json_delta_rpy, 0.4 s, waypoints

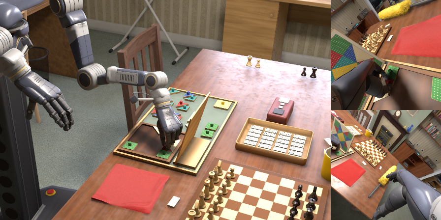R 324 -449 362, 0 0 -100, 100 0 0, 96, tips 15 -12 123, 21 106 124, 4 106 125, -13 107 122, -28 104 102. L 543 -31 40, 0 0 -100, -67 74 0, 5, tips 15 -32 124, 16 -60 125, 7 -45 65, -10 -42 59, -21 -41 53. Base. Camera 873 -1413 1024, -20 84 -51, 97 25 2

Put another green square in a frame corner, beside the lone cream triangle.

{"right": {"position": {"x": 0.0, "y": 0.1, "z": 0.1}}, "left": {"position": {"x": 0.0, "y": 10.9, "z": 19.3}, "rotation": {"roll": 0.0, "pitch": 0.0, "yaw": 1.5}, "grip": 0.13, "thumb": {"thumb_x": 0.0, "thumb_y": 3.7, "thumb_z": 0.0}, "index": {"index_x": -1.0, "index_y": -5.6, "index_z": 0.1}, "middle": {"middle_x": -0.5, "middle_y": 2.5, "middle_z": 5.8}, "ring": {"ring_x": 0.0, "ring_y": 0.0, "ring_z": 3.6}, "little": {"little_x": 0.0, "little_y": 0.5, "little_z": 3.0}}, "base": {"forward": -0.1, "left": 0.1, "turn_left": 0.0}}
